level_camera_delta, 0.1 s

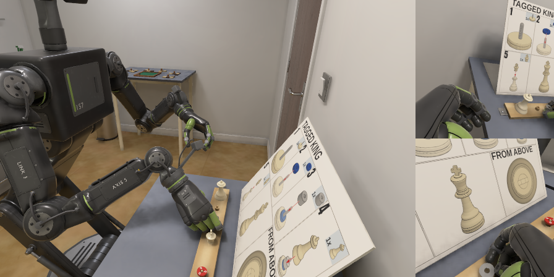R 33 474 491, 51 83 21, 39 0 -92, 14, tips 17 26 106, 17 67 108, 6 44 75, -10 40 66, -21 39 60. L -31 385 761, -9 62 -78, -99 0 11, 42, tips 15 -19 124, 21 -75 125, 4 -75 125, -12 -76 122, -28 -78 109. Base. Camera 481, 1 43 90, 100 -2 0

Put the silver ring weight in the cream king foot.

R500501500500500500496t500502500i500495500m501500500r500499500l500500500 L500500500500500500501t500500500i500500500m500501500r500499500l500500500 B500500500
